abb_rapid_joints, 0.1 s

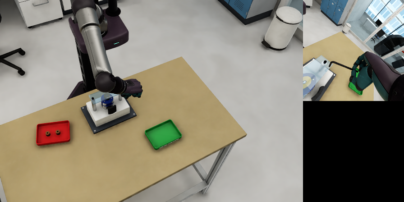R joints 21 48 17 59 27 91 -112, 599 -5 197, -3 9 -100, -19 98 9, 0, tips 17 38 105, 19 52 107, 7 45 63, -10 43 56, -22 42 51. Torso joints 672. Base. Camera 1347 -325 1255, -52 29 -80, 43 90 5
MoveAbsJ [21.4,47.7,17.1,58.5,26.8,90.7,-112.1], vmax, fine, tool0;
g_MoveTo 0.0;
Set_thumb [17.1,38.1,104.7];
Set_index [19.2,51.9,107.1];
Set_middle [6.6,45.0,62.6];
Set_ring [-10.2,43.4,56.2];
Set_little [-22.0,41.6,50.7];
Set_torso [671.7];
Set_base [0.0,0.0,0.0];

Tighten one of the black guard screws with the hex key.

MoveAbsJ [20.8,47.8,16.0,58.5,27.5,90.8,-112.5], vmax, fine, tool0;
g_MoveTo 0.3;
Set_thumb [20.1,48.1,100.7];
Set_index [22.2,40.9,99.1];
Set_middle [6.6,45.0,62.5];
Set_ring [-10.3,43.7,56.1];
Set_little [-21.6,41.6,50.7];
Set_base [-0.1,0.1,0.0];
